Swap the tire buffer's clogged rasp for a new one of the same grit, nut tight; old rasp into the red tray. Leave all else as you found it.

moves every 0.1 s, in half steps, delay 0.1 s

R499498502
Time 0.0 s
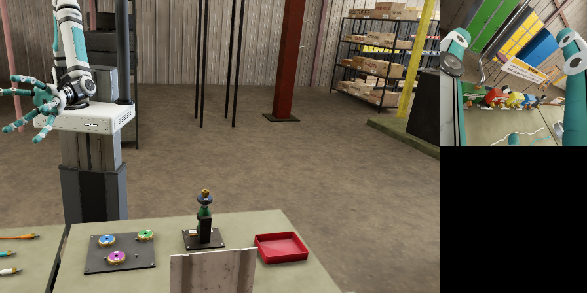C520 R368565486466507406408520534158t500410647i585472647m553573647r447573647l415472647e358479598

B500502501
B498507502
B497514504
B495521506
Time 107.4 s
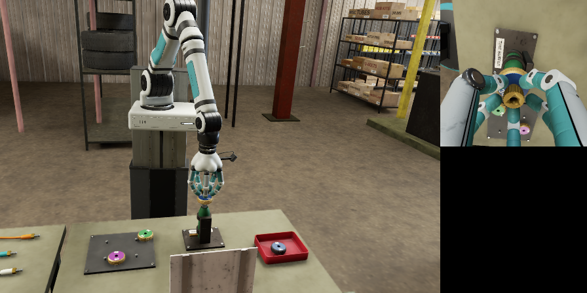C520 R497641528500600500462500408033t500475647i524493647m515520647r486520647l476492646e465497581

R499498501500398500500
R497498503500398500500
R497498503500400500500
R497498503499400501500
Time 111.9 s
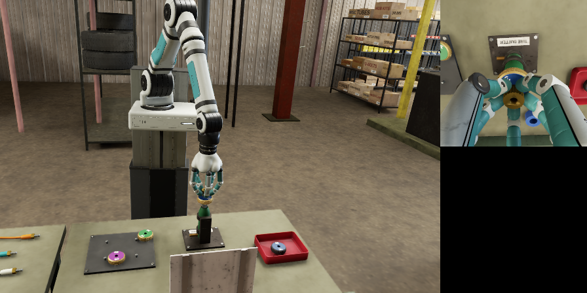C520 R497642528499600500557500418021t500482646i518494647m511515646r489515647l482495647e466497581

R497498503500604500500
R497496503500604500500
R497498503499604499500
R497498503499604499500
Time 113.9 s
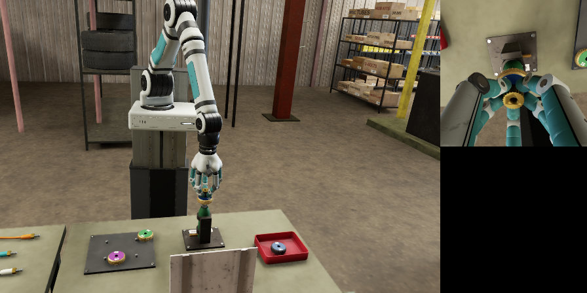C520 R497642528500600500433500574021t500481646i518494647m511515646r489515647l482494646e466497580

R497496503500496500500t500499500i500499500m501500500r500501500l500501500
R499498501499492499500i501500500m501500500l499500500
R499498501499486499500m501501500r500501500
R497498503500472500500t500499500i501500500r499501500l499500500
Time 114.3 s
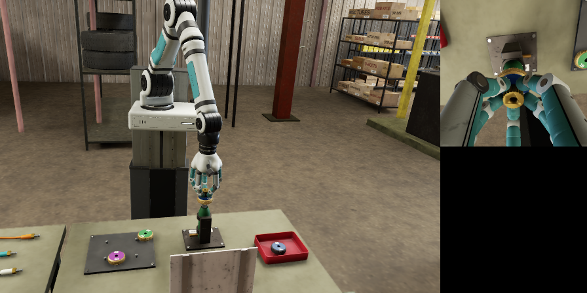C520 R497642528500600500430500571024t500479647i519493647m512516647r488516648l480494647e466497581

R499498501500456500500t500497499i503499499m502502499r498502499l497499499
R499498501500432500500t500496499i504499499m502503499r497503499l496499499
R497498503500410500500t500497500m502503500r498503500l497499500
R497498503500402500500r498503500
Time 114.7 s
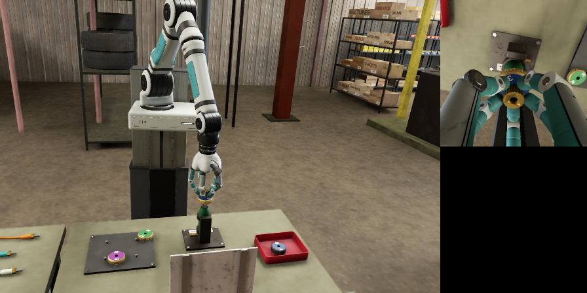C520 R497642528500600500407500536030t500476646i522493646m514518646r486518647l478493646e466497580

R497498500500400500500
R497498500500400500500r500501500
R497498503500400500500
R497498503500398500500
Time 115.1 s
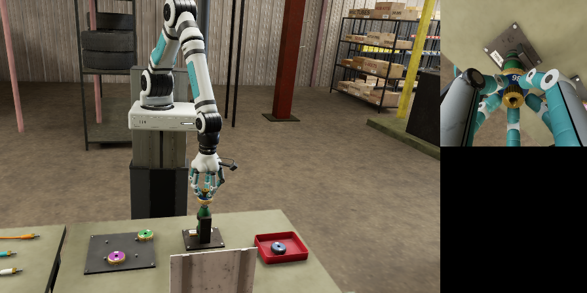C520 R497642528500600500408500461033t500475647i524492646m515519646r485520647l476492647e466497580

R499498501500398500500
R499498501500400500500
R499498501500400500500
R497498503500400500500
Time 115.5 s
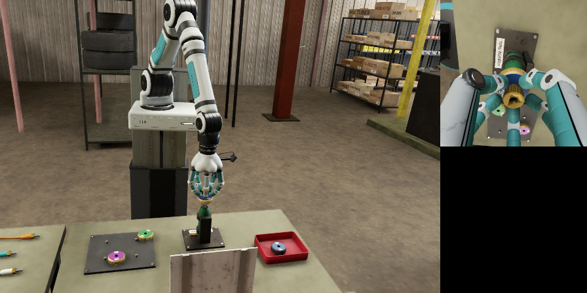C520 R497642528500600500462500408033t500475647i524492646m515519646r486520647l476492647e466497580

R497498503500400500500
R497498503500398500500
R499498501500398500500
R499498501500400500500
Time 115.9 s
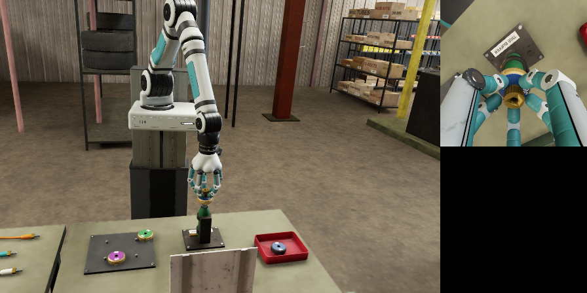C520 R497642528500600500538500407033t500475647i524492646m515519646r486520647l476492647e466497580

R497498503500400500500
R497498503500400500500
R499498501500400500500
R499498501500398500500
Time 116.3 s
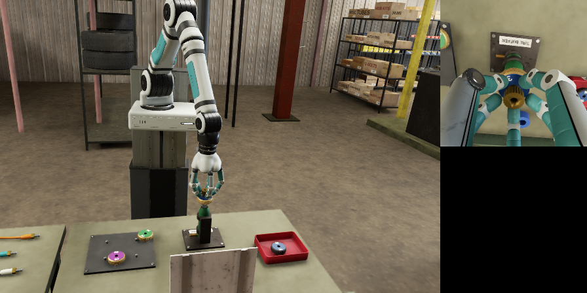C520 R497642528500600500592500460033t500475647i524492646m515519646r486520647l476492647e466497580

R497498503500398500500
R497498503500400500500
R497498503499400501500
R499498501499400501500
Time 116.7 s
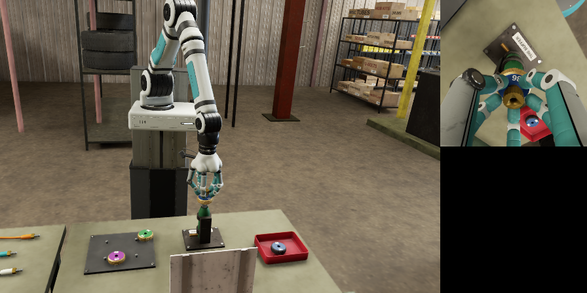C520 R497642528500600500593500536033t500475647i524492646m515519646r486520647l476492647e466497580

R499498501500400500500
R497498503500398500500
R497498503500398500500
R499496501500400500500
